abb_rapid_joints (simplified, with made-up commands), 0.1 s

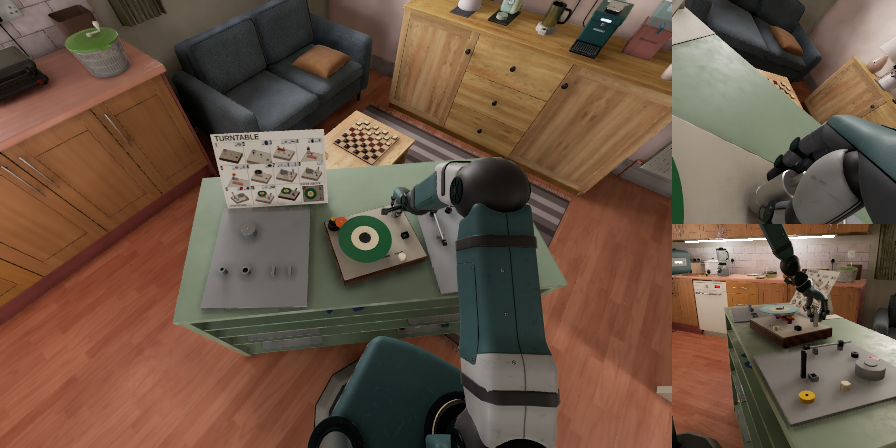R joints -30 60 92 -9 0, 595 329 85, 0 0 -100, 86 50 0, 16, tips 15 29 124, 24 61 125, 6 60 125. Torso joints 806. Base. Head 32 58. Camera -2 210 903, 45 28 -85, 53 -85 0
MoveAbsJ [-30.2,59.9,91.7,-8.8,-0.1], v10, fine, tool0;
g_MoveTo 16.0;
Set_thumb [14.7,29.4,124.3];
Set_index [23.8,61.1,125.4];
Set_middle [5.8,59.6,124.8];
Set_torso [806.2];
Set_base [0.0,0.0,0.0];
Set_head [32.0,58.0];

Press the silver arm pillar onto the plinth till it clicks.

MoveAbsJ [-30.1,60.7,91.1,-8.9,-0.2], v40, fine, tool0;
g_MoveTo 0.3;
Set_thumb [19.2,66.5,107.3];
Set_index [20.8,42.1,117.9];
Set_middle [4.8,43.1,116.3];
Set_head [32.2,58.0];
